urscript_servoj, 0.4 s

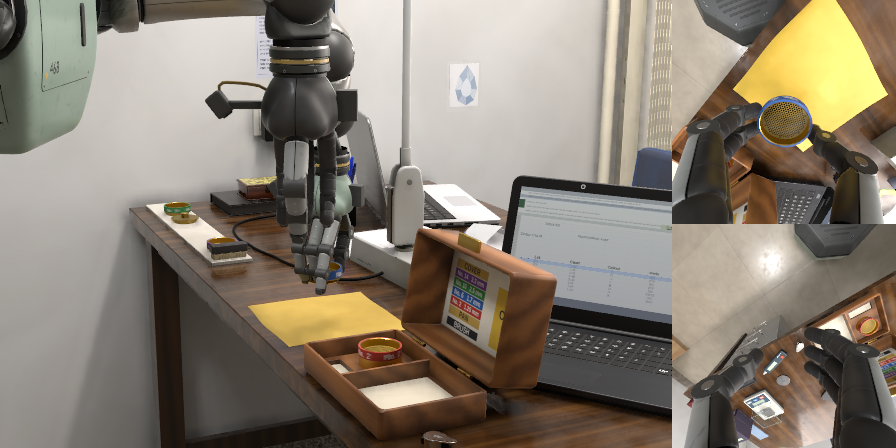R joints 137 53 -135 108 -77 23 46, 496 -364 281, 0 -1 -100, 0 100 -1, 46, tips 0 -33 145, 23 31 146, 0 31 146, -23 31 146. L joints 95 21 -111 102 -71 1 59, 487 79 96, 0 0 -100, 35 94 0, 50, tips 0 34 145, 23 -33 146, 0 -33 147, -23 -78 145. Torso joints 717. Base. Camera 610 -1379 529, -7 97 -24, 100 8 0
servoj([2.3911, 0.9275, -2.3603, 1.8765, -1.3510, 0.3981, 0.8044]) # right
rq_move(161) # right
set_thumb([0.000, -0.033, 0.145]) # right
set_index([0.023, 0.031, 0.146]) # right
set_middle([0.000, 0.031, 0.146]) # right
set_ring([-0.023, 0.031, 0.146]) # right
servoj([1.6631, 0.3669, -1.9328, 1.7766, -1.2344, 0.0185, 1.0357]) # left
rq_move(155) # left
set_thumb([0.000, 0.034, 0.145]) # left
set_index([0.023, -0.033, 0.146]) # left
set_middle([0.000, -0.033, 0.147]) # left
set_ring([-0.023, -0.078, 0.145]) # left
set_torso([0.717])
set_base([0.000, 0.000, 0.0000])

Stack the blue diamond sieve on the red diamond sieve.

servoj([2.3826, 0.9301, -2.3623, 1.8798, -1.3424, 0.3901, 0.8082]) # right
rq_move(162) # right
set_index([0.023, 0.031, 0.147]) # right
set_middle([0.000, 0.031, 0.147]) # right
set_ring([-0.023, 0.031, 0.147]) # right
servoj([1.6397, 0.0877, -1.9239, 1.4022, -1.2391, 0.1220, 1.0118]) # left
rq_move(185) # left
set_thumb([0.000, 0.025, 0.143]) # left
set_index([0.023, -0.026, 0.146]) # left
set_middle([0.000, -0.027, 0.146]) # left
set_torso([0.722])
set_base([0.000, 0.000, -0.0001])
